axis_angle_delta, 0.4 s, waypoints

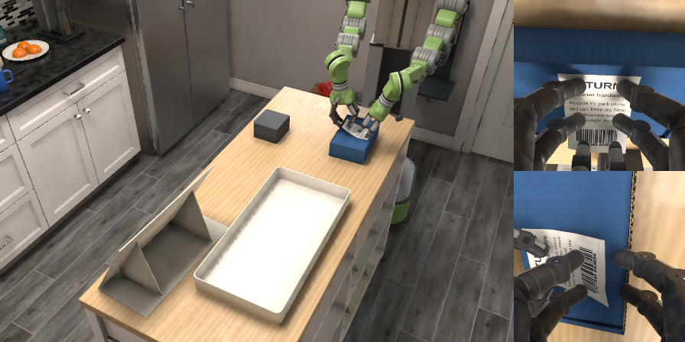R 630 -111 983, 3 24 -97, -10 -97 -24, 24, tips 18 -20 146, 18 19 147, -18 26 146, -18 -20 147. L 636 -28 970, -4 -37 -93, 100 -9 0, 26, tips 18 22 147, 18 -20 147, -18 -21 147, -18 21 147. Base. Camera 2332 129 2133, -72 -26 -64, -34 94 -1

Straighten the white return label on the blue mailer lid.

right position: -0.2 -2.8 1.2; rotation: -0.97 0.23 0.06 1.4; gripper: 2.4; thumb: 0.0 0.0 0.0; index: 0.0 0.1 0.0; middle: 0.0 -0.5 0.1; ring: 0.0 -0.1 -0.1
left position: 0.0 0.1 -0.7; rotation: -0.32 0.93 -0.20 0.3; gripper: 3.0; thumb: 0.0 0.1 0.1; index: 0.0 -0.3 0.1; middle: 0.0 0.0 0.0; ring: 0.0 0.0 0.0
base: 0.0 0.0 0.0
